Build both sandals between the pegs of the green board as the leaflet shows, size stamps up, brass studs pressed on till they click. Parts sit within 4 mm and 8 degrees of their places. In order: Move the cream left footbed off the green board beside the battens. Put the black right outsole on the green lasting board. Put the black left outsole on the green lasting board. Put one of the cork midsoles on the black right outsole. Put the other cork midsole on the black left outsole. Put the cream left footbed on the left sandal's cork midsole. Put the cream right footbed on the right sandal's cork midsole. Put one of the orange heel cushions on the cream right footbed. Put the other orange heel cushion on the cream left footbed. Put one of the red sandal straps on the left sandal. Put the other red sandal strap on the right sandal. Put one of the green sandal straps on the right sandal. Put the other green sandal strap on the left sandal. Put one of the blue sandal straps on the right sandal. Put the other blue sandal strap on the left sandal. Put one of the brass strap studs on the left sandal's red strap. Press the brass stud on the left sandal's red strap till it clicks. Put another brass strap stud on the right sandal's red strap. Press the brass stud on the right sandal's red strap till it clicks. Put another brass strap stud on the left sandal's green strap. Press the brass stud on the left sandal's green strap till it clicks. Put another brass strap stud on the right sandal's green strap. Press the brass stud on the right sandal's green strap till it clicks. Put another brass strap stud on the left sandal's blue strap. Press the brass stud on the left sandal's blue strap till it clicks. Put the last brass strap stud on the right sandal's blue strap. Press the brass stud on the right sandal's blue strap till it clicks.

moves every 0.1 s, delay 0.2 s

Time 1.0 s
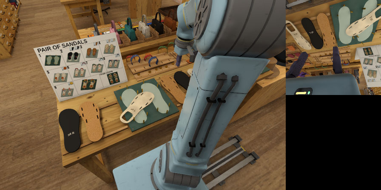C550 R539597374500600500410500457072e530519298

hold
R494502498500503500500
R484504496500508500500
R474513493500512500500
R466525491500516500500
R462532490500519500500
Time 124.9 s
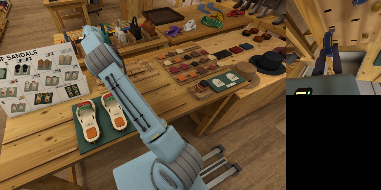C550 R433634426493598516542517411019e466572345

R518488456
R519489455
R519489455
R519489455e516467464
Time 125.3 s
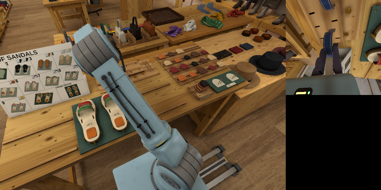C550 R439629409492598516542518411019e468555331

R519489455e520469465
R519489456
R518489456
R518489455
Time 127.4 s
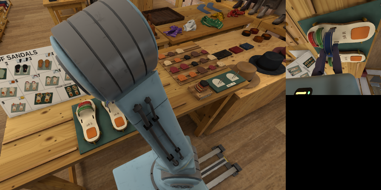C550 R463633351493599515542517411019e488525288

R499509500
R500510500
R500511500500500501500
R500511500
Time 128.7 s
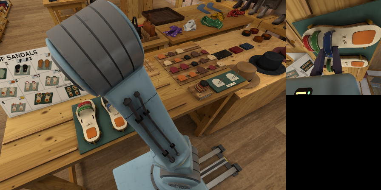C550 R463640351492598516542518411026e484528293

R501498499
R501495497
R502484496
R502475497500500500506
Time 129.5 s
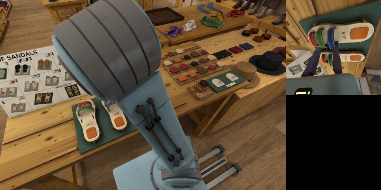C550 R464631351492598516542518411036e489525288

R500505554497500498500
R500505555496500499500
R500504554496500499500e485523545
R500505555497500498500e489525545
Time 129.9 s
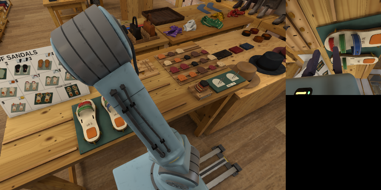C550 R464631374495599510543511410036e479532301

R500505554497500498500
R499505553497500499500
R499504554497500499500
R500504552497500499500
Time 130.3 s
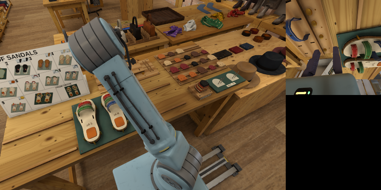C550 R464633398498600505543505410036e474543321

R500504543498500499500
R500503532498500499500
R499501517
hold
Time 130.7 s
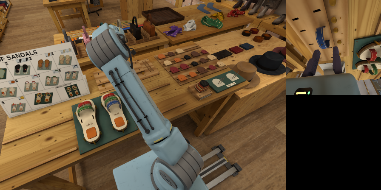C550 R464635419500600500543500410036e473558340

hold
hold
hold
R500507500
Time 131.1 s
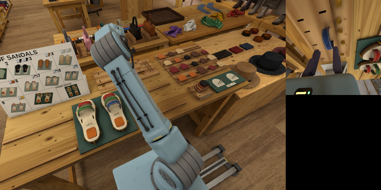C550 R464635421500600499543499410036e474562344

R500514500501501500500
R500517501
R500514501
R499510503
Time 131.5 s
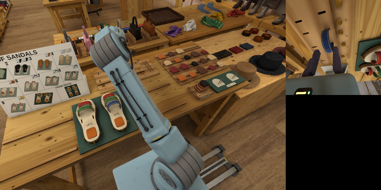C550 R464639421500600500542500409036e473563344

R498505503
R499501502
hold
hold
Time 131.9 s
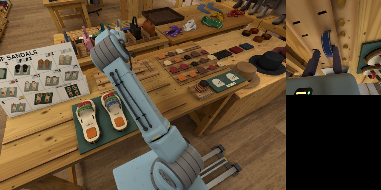C550 R463643423500600500542500409036e472565346

R500500500500500500464
hold
hold
hold
hold
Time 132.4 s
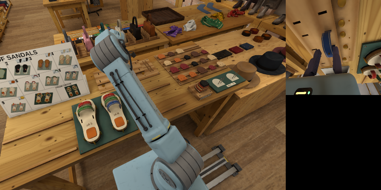C550 R463643423500600500542500409028e472566346

hold
R500498500
R500487500
R499476499
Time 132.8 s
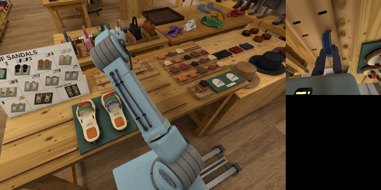C550 R463643423500600500542500409019e472565346

R496474491
R493480480
R488485465
R483488455
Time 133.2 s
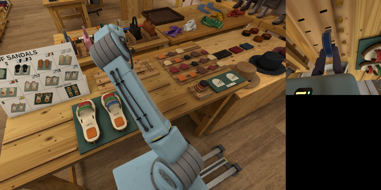C550 R463635421500600500542500409019e473561343

R482489451
R482489450e499473460
R482489450
R482489450
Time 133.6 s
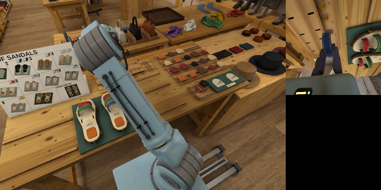C550 R456629403500600501542500409019e470550328

R482490451
R483490451499499500500
R482490451
R482489450
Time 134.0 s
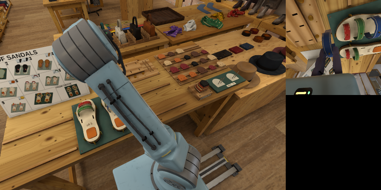C550 R448624381500600501542500409019e471540310

R482489450
R482490451
R482495450
R483503452
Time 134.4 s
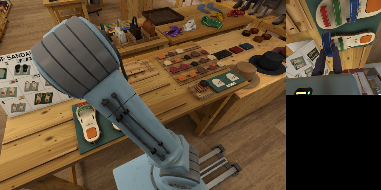C550 R440620359500600500543500410019e475533295

R486516462
R491526475
R495530486500500500500
R498527494
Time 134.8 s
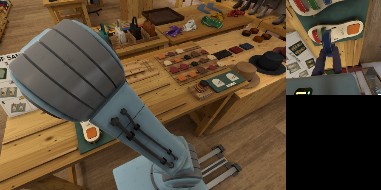C550 R433621339500600500543500410019e477531284

R499516499
hold
R500500500
hold
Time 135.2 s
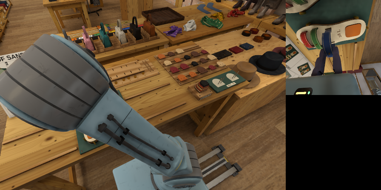C550 R432632335500600500543500410019e472534283

R500500500
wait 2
R500503501
R500506501
R500509501
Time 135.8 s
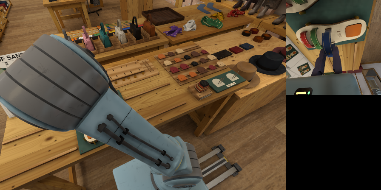C550 R431632335500600500543500410019e472534283

R500510501500500501500
R500511500
R500510500
R500508500
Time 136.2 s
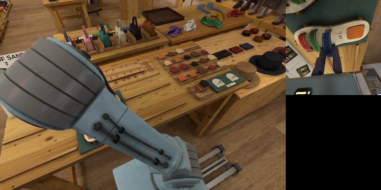C550 R431636336499600500543500410019e470535284

R500506500
R500503500
hold
hold
